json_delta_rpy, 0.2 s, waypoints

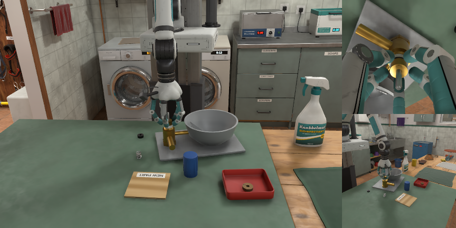R 518 96 107, 1 0 -100, -100 2 -1, 32, tips 0 -24 146, 23 -8 146, 14 19 146, -14 20 147, -24 -8 146. Base. Camera 1451 334 568, -89 -22 -41, -22 98 -4

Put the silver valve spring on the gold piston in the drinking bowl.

{"arm": {"position": {"x": 0.2, "y": -0.5, "z": 1.1}, "rotation": {"roll": -0.2, "pitch": 0.3, "yaw": -0.9}, "grip": 0.22, "thumb": {"thumb_x": 0.0, "thumb_y": -0.8, "thumb_z": 0.0}, "index": {"index_x": 1.7, "index_y": -0.6, "index_z": 0.1}, "middle": {"middle_x": 0.7, "middle_y": 1.1, "middle_z": 0.1}, "ring": {"ring_x": -0.7, "ring_y": 1.2, "ring_z": 0.1}, "little": {"little_x": -1.8, "little_y": -0.7, "little_z": 0.1}}, "base": {"forward": -0.8, "left": 0.0, "turn_left": 0.0}}
